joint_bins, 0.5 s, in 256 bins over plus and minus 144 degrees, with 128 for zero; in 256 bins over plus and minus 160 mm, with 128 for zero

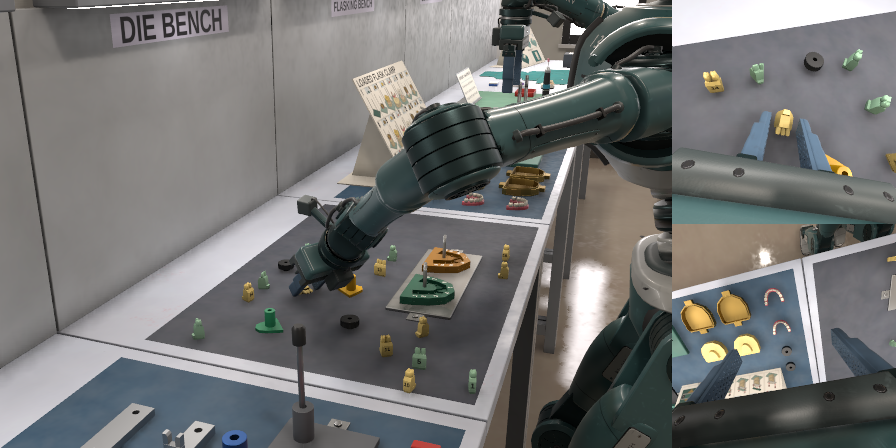R joints 157 88 -130 125 -72 111 -141, 298 -377 1140, 0 0 -100, 0 100 0, 110. L joints 84 54 -118 103 32 -21 -122, 533 193 877, 59 -39 -71, -54 -84 0, 32. Torso joints 441. Base. Camera 100 1180 1355, 34 -88 -33, -93 -36 -1

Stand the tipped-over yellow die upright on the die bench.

128 128 128 128 128 128 128 255 128 128 128 128 128 128 128 0 128 128 128 128
